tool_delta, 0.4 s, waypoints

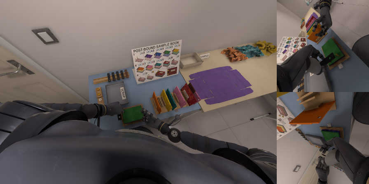R 36 592 166, -76 -28 59, -20 96 21, 16, tips 15 31 124, 23 62 125, 6 62 125, -10 40 66, -21 39 59. L -133 616 158, -4 99 16, -97 1 -25, 10, tips 15 -29 124, 15 -64 126, 7 -44 67, -10 -41 60, -21 -40 54. Base. Head 13 63. Camera 736, 0 89 45, 100 0 0

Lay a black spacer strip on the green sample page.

R542473537494460514501t500500500i499499500m500500500r500500499l500500500 L514474507501500501490t501495498i501505498m500500500r500500501l500500500 B500500500
